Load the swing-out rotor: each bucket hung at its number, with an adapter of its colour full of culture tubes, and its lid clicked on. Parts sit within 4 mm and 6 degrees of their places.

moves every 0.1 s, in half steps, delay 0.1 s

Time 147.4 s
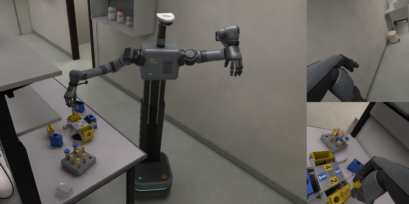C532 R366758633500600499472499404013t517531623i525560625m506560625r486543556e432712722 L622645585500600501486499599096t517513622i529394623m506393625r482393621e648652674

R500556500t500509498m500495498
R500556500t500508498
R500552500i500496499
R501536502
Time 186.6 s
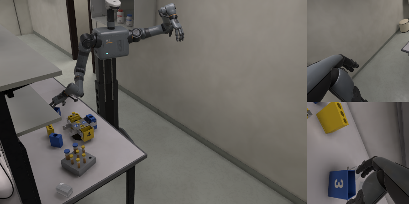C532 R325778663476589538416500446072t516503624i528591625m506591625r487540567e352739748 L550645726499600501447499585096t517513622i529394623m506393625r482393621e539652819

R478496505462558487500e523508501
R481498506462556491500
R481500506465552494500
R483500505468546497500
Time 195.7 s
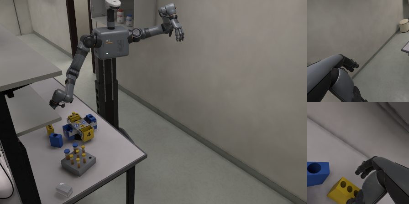C532 R329775605499600499417499444064t517506624i527587625m506587624r487541566e347727711 L550645726499600501447499585096t517513622i529394623m506393625r482393621e539652819

R499514498t500502500i500499500m500498500
R499528498499500498500t500508500i499494500m500493500
R502536499t500512500i499489500m500488500
R502538499t500512500i499489500m500488500
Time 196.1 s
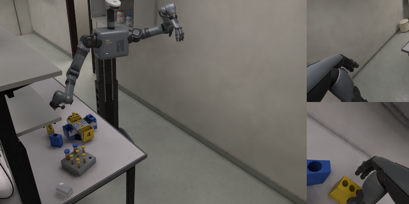C532 R329781605500600499417499444046t517515624i526578625m506578624r487541566e348728710 L549645726499600501448499585096t517513622i529394623m506393625r482393621e539652819

R500530500t500510500i499488500m500488500
R500518500t500508500i499494500m500495500
R500510500t500498500i500495500m500501500
Rt501508498i500495498m500496498r500500499
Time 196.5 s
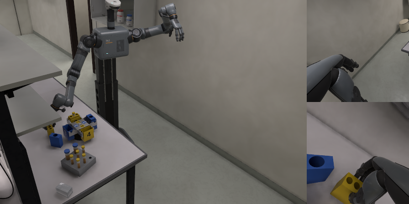C532 R329784605500600499417499444036t517519624i526571625m506573624r487541566e349728710 L550645726499600501448499585096t517513622i529394623m506393625r482393621e539652819

Rt502520495i499490497m500490497r500500497
Rt502528492i499487496m500487496
Rr500500497
Rt503527492i499485497m500487496r500500497
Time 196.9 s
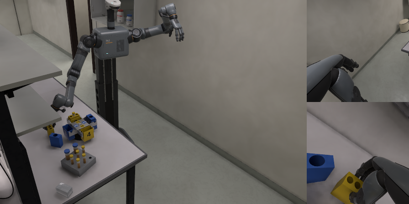C532 R329785605500600499417499444032t517522623i526571624m506571624r487541563e350728710 L550645726499600501447499585096t517513622i529394623m506393625r482393621e539652819

hold
Rt503525493i499486497r500500497
Rt503523494i499487497m500488497
Rt502521495i499488497m500490497r500501497
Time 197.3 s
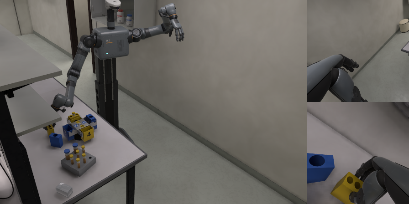C532 R329785605500600499417499444032t517522623i526570625m506571624r487541560e350728710 L550645726499600501447499585096t517513622i529394623m506393625r482393621e539652819

Rt502519495i499490497m500491497
Rt502517497i499490498r500501498
R500498500t502515497i499491498m500492498r500501499
R500482500500498500500r500501499
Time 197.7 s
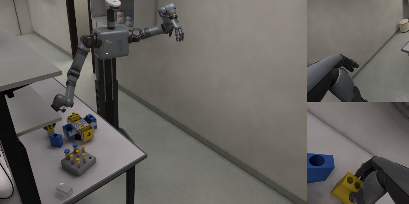C532 R329785605500600499417499444033t517521624i526570625m506570624r487542557e349728710 L550645726499600501447499585096t517513622i529394623m506393625r482393621e539652819

R502460499500492500500i499492498m500493498
R506426498500478500500
R513400500500464500500
R529388497500450500500e453484517
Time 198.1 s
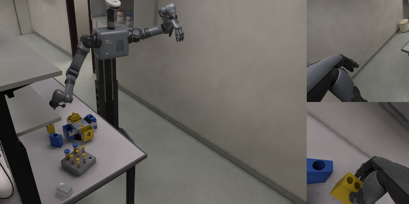C532 R331767605500600499430499428033t517521623i526570625m506570624r486543557e345727713 L549645726499600501448499585096t517513622i529394623m506393625r482393621e539652819

R547390496500438500500
R569404493500432500500
R586426492500428500500
R600452490500426500500
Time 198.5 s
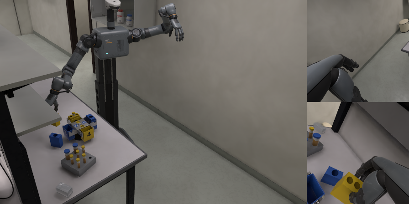C532 R344750604499600499469499405033t517521623i526570625m506570624r486543557e337723714 L549645726500600501448499585096t517513622i529394623m506393625r482393621e539652819

R608472490500428500500
R612486490500428500500
R614496490499428498500
R618502489499428498500
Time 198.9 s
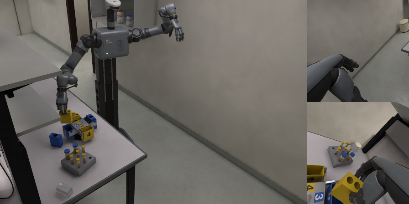C532 R368746602499600499523499403033t517521623i526570625m506570624r486543557e337720709 L550645726500600501447499585096t517513622i529394623m506393625r482393621e539652819

R622508489499432498500
R616514489499442498500
R602522491499454498500
R570528495499470498500
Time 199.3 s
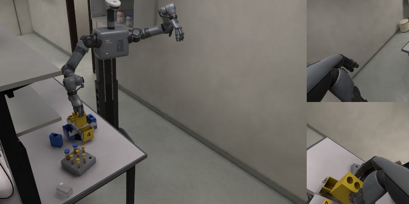C532 R395751600500600498565499424033t517521623i526570625m506570624r486543557e344717700 L550645726500600501447499585096t517513622i529394623m506393625r482393621e539652819

R535528498499482498500
R513518500
hold
hold
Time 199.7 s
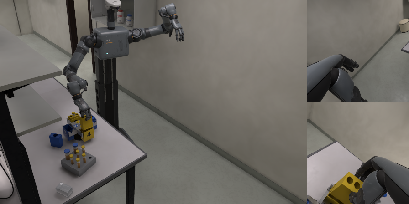C532 R398754599500600498569498427033t517521623i526570625m506570624r486543557e346717698 L549645726500600501447499585096t517513622i529394623m506393625r482393621e539652819

hold
hold
hold
hold
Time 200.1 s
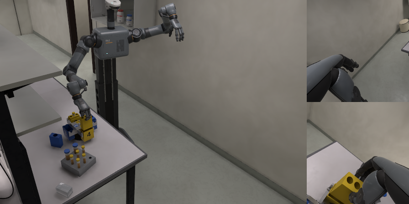C532 R398754599500600498569498427033t517521623i526570625m506570624r486543557e346718698 L550645726499600501448499585096t517513622i529394623m506393625r482393621e539652819

hold
R497502499501498502500
R499508496
R499514498503500501500
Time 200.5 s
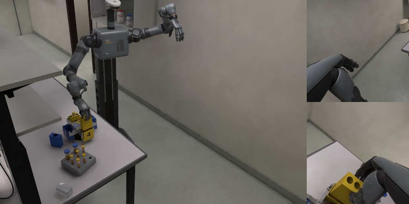C532 R397755599500600498569499428033t517521623i526570625m506570624r486543557e347717698 L549645726500600501448499585096t517513622i529394623m506393625r482393621e539652819

R500520500
R500520500500500500500
R500520500
R501530502
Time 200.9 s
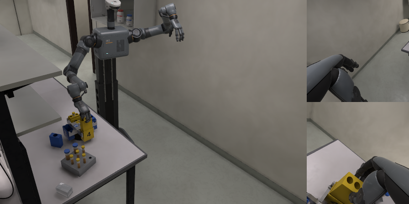C532 R398760599499600499569500428033t517521623i526570625m506570624r486543557e348718698 L550645726499600501448499585096t517513622i529394623m506393625r482393621e539652819

R501544502
R498550501
R500550500
R500548500
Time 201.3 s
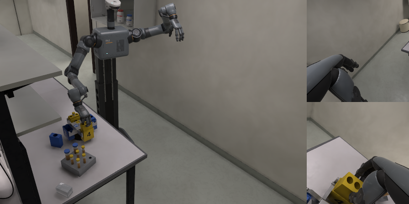C532 R397770599499600499569500428033t517521623i526570625m506570624r486543557e350720699 L550645726499600501448499585096t517513622i529394623m506393625r482393621e539652819

R501546502
R501532502
R501518502
hold
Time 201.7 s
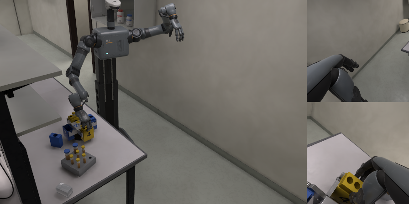C532 R398777599499600499569500428033t517521623i526570625m506570624r486543557e352721699 L550645726499600501447499585096t517513622i529394623m506393625r482393621e539652819

Rt501517496m500492497
hold
hold
Rt502519496
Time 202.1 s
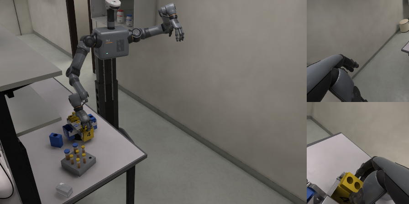C532 R398777599499600499569500428033t517521623i526570625m506570624r486543557e352721699 L549645726499600501448499585096t517513622i529394623m506393625r482393621e539652819

Ri499491498m500491497
Rt502520495
hold
hold
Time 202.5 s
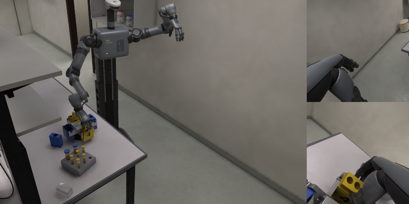C532 R398777599499600499569500428033t517521623i526570625m506570624r486543557e352721699 L550645726499600501447499585096t517513622i529394623m506393625r482393621e539652819

hold
R500504500t501511498i500495499m500495499
Rt500501500i500499500m500499500
Rt500499500i500501500m500501500
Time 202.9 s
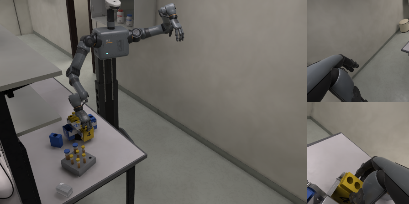C532 R398777599499600499569500428034t517520623i526570625m506570624r486543557e352721699 L550645726499600501448499585096t517513622i529394623m506393625r482393621e539652819

R500500500t500499500i500502500m500502500
R500486500t500499500i500502500m500503500
R499470498t500498500i500503500m500503500
R499460498t500495500i501506500m500506500r500499503
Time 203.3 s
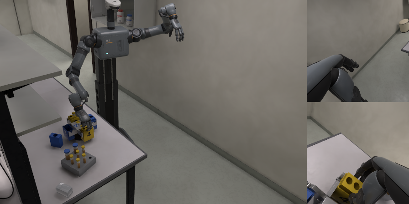C532 R398773599499600499569500428040t517517623i526574625m506574624r486543557e351721699 L550645726499600501447499585096t517513622i529394623m506393625r482393621e539652819

R500464500t500497500r500499505
R501478502m500504501r500499505
Rr500499506
Rr500499505
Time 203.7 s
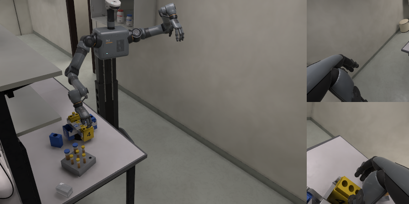C532 R398769599499600499569500428047t517515623i526578625m506579625r487541563e350720699 L550645726499600501447499585096t517513622i529394623m506393625r482393621e539652819

hold
Rr500500502
hold
B505500506
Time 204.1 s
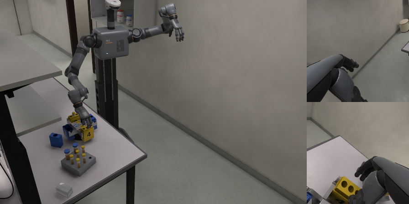C532 R398770599499600499569500428047t517515623i526578625m506579625r487541567e350720699 L550645726499600501447499585096t517513622i529394623m506393625r482393621e539652819

B514500516
B525501530
R508504493 B534501541
L516508491 B542502550
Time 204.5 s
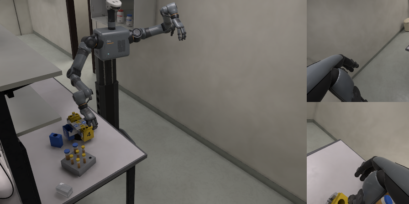C532 R417769591500600499575499433047t517515623i526578625m506579625r487541567e363720686 L558645730500600501441500581096t517513622i529394623m506393625r482393621e541652821

R511504496 L513506496 B549503556
B555503563
B559504566
L501500504 B561504569
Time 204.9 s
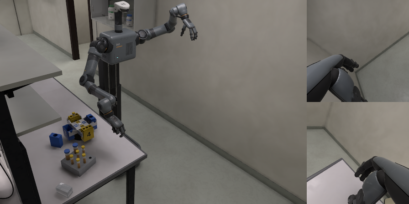C532 R478769575500600499587500451047t517515623i526578625m506579625r487541567e398720660 L585645742499600501425499566096t517513622i529394623m506393625r482393621e547652826

B561504570
B561504568
B558504566
B553503560
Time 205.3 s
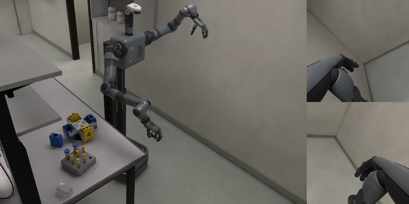C532 R539770573500600499596500471047t517515623i526578625m506579625r487541567e442720638 L609646758499600501413499549096t517513622i529394623m506393625r482393621e552652833

B547503552
B540502544
B531502535
R492496500 L492496500 B522501523
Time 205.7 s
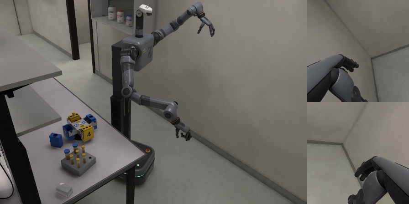C532 R573770577500600499598500482047t517515623i526578625m506579625r487541567e474720630 L620646770499600500407499538096t517513622i529394623m506393625r482393621e555652838

B512501513
R491498497 L491496497 B504501501
B502501493
B503501483
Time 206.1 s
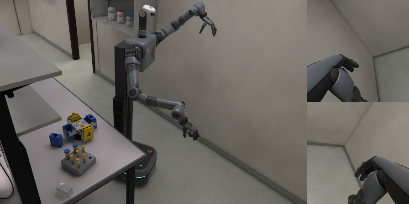C532 R576769576500600499599500483047t517515623i526578625m506579625r487541567e479720628 L622645769499600500407499537096t517513622i529394623m506393625r482393621e558652838

B506501473
R501502497 B508500463
L508504493 B510500453
R501504496 B512500445
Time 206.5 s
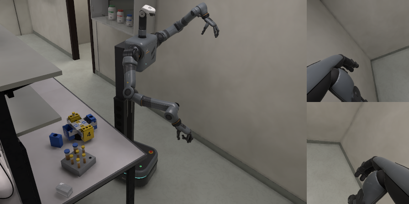C532 R563769566500600499596500474047t517515623i526578625m506579625r487541567e470720627 L628646753499600500411499546096t517513622i529394623m506393625r482393621e570652827

B513500438
L495498497 B514500430
R496498499 B516499424
L499498498 B517499420
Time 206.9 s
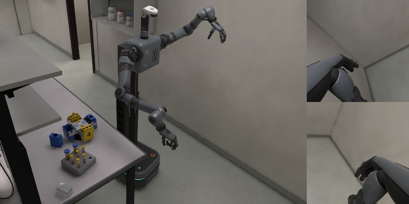C532 R532769549500600499589500455047t517515623i526578625m506579625r487541567e454720627 L633645720499600501422499562096t517513622i529394623m506393625r482393621e592652804

R499502498 B517499417
B518499416
L497500499 B518499415
B518499416
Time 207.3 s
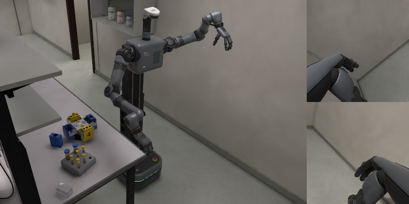C532 R492770537499600499576500435047t517515623i526578625m506579625r487541567e435720631 L631645678499600501439499579096t517513622i529394623m506393625r482393621e611652770

B517499418
B516499422
B515499427
B514499433
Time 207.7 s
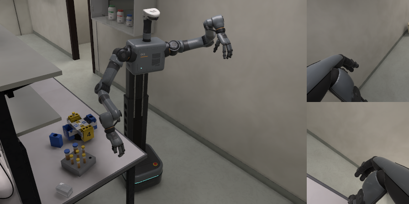C532 R452770535499600499559500420047t517515623i526578625m506579625r487541567e417720640 L619645641500600501459499591096t517513622i529394623m506393625r482393621e621652734

B513499440
R503498501 L501500504 B512499448
B510499458
B507500468
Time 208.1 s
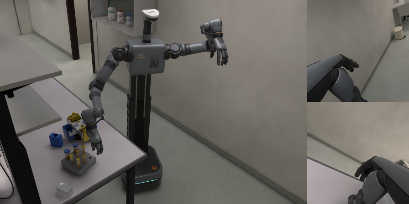C532 R424770538499600499546500411047t517515623i526578625m506579625r487541567e407720648 L606645617500600501474499596096t517513622i529394623m506393625r482393621e623652709

R503498501 L502498506 B505500478
L502498508 B503500488
R505498503 L504500507
hold
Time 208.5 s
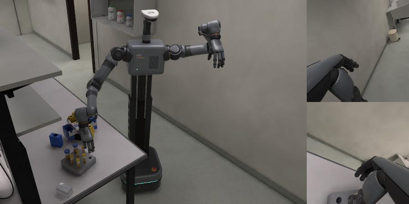C532 R417770540499600499542500409047t517515623i526578625m506579625r487541567e404720651 L602645611500600501478499598096t517513622i529394623m506393625r482393621e622652702

hold
hold
hold
R497500499
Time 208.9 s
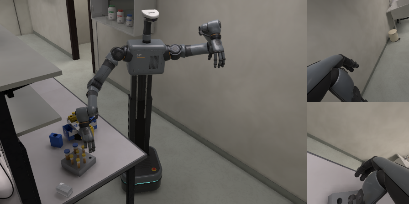C532 R418770540499600499542500409047t517515623i526578625m506579625r487541567e405720650 L603645611500600501478499598096t517513622i529394623m506393625r482393621e622652703

hold
hold
hold
hold
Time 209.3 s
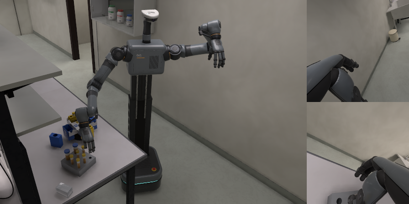C532 R417769540499600499542500409047t517515623i526578625m506579625r487541567e405720650 L603645611500600501478499598096t517513622i529394623m506393625r482393621e622652703

R486496510500498500500
R469494522500496500500
R451496536500492500500
R441498546499488498500
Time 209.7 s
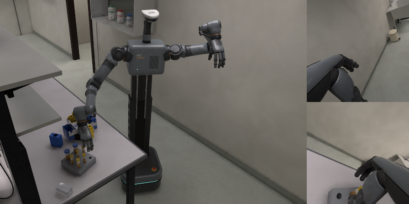C532 R412769545499600499545500411047t517515623i526578625m506579625r487541567e401720654 L603646611500600501478499598096t517513622i529394623m506393625r482393621e622652703

R448498541499490498500
R467498527
R483500512502498499500
hold
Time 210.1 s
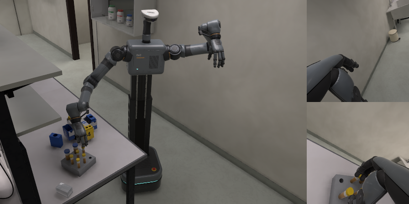C532 R403768551500600499549499413047t517515623i526578625m506579625r487541567e396718660 L602645612500600501478499598096t517513622i529394623m506393625r482393621e622652703

hold
hold
hold
hold
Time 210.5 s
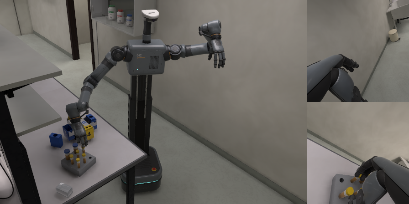C532 R403769551500600500549500413047t517515623i526578625m506579625r487541567e396718659 L603645611500600501478499598096t517513622i529394623m506393625r482393621e622652703

R501500502
hold
hold
R498514501t500506500i499494500m500494500
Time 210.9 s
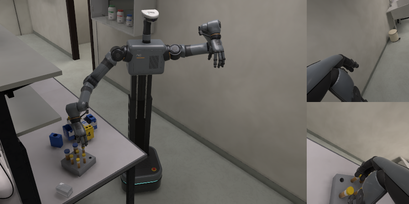C532 R403769551500600499549500413047t517515623i526578625m506579625r487541567e396718659 L603645611500600501478499598096t517513622i529394623m506393625r482393621e622652703

R497528503t500511500i499489500m500488500
R497538503t500512500i499488500m500487500
R498538501t500511500i499487500m500487500
R500530500t500510500i499494500m500494500
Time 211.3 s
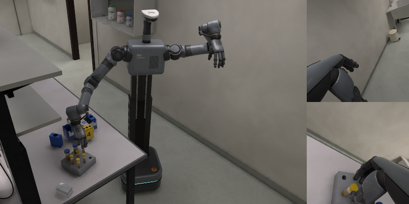C532 R403776552500600500549500413021t517527624i525565625m506564625r487541567e398720659 L602645611500600501478499598096t517513622i529394623m506393625r482393621e622652703

R502518499t500503500i500495500m500495500
Rt501502499i500497499m500497499
R501506502t501511496i499492497m500493496r500500498
R498504501t502520493i499489496m500490495r500500497
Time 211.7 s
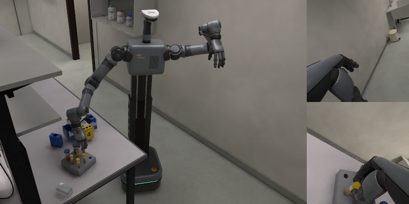C532 R403778551500600499549500413014t517530623i525560624m506560624r487541566e399720659 L603645611500600501478499598096t517513622i529394623m506393625r482393621e622652703

Rt502519494i499491497m500492497r500500497
Rt502519493i499491497m500491496r500500497
Rr500500497
Rt502518494m500491496r500500497
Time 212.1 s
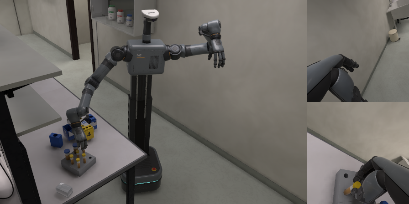C532 R403778551500600499549500413012t517532623i525560624m506560624r487541562e399720659 L603645611500600501478499598096t517513622i529394623m506393625r482393621e622652703

Rt501511497i500494498m500494498r500500497
hold
Rt501511497m500495498r500501497
Rt501511497i500495499
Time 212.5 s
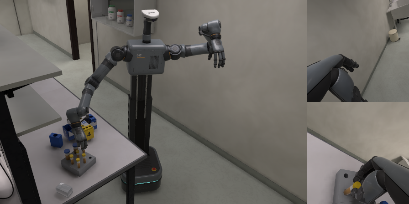C532 R403778551500600499549500413013t517531623i525560624m506560624r487541559e399720659 L603645611500600501478499598096t517513622i529394623m506393625r482393621e622652703

hold
Rt501512496i500494498m500494498r500501499
R500500500t502514496i499493498
R500488500t502515495i499492497m500493497r500501499
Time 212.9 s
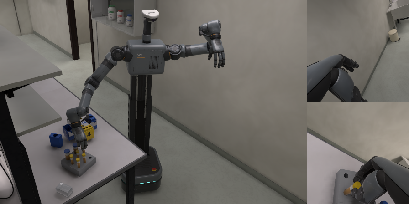C532 R403778551500600500549500413013t517531623i525560624m506560624r486542557e399720659 L603645611500600501478499598096t517513622i529394623m506393625r482393621e622652703

R500470500t502514496i499493498
R500440500t501510497i500495498m500495498
R499414503
R495396510
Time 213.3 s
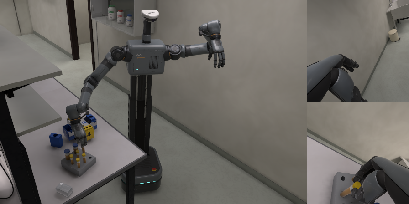C532 R403766552500600499549500413013t517531623i525560624m506560624r486543556e395718660 L602645611500600501478499598096t517513622i529394623m506393625r482393621e622652703

R489388520500500500500t501513496i500494498m500494497
R478394538t502516495i499492498m500493497
R466408561t502518494i499491497m500491496
R457428578t502518494
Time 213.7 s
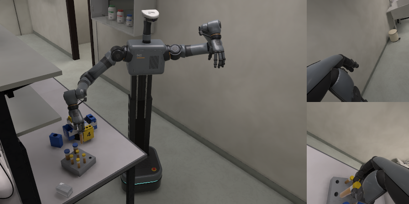C532 R398744560500600499549499413012t517531623i525560624m506560624r486543556e387712667 L603646611500600501478499598096t517513622i529394623m506393625r482393621e622652703

R451448591
R445466601
R444480603500500500500
R442492604t502517495m500492497
